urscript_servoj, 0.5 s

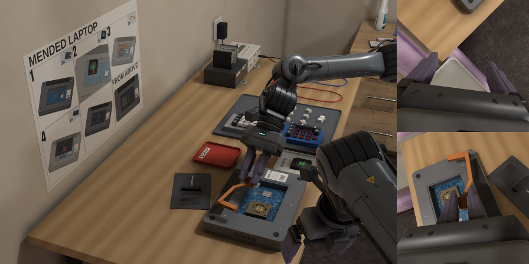R joints 54 23 -57 70 -62 -4 -142, 590 -12 84, 13 67 -73, 98 -20 -1, 21. L joints 33 60 -37 129 -84 -22 -93, 390 232 130, 23 -27 -94, -81 -59 -3, 94. Torso joints 411. Camera 312 979 797, 33 -80 -50, -92 -38 0
servoj([0.9420, 0.4020, -0.9984, 1.2141, -1.0791, -0.0734, -2.4764]) # right
rq_move(198) # right
servoj([0.5733, 1.0499, -0.6508, 2.2543, -1.4613, -0.3768, -1.6155]) # left
rq_move(0) # left
set_torso([0.411])

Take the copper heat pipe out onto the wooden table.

servoj([0.9931, 0.1487, -1.0215, 0.9648, -0.8299, -0.2959, -2.3047]) # right
rq_move(255) # right
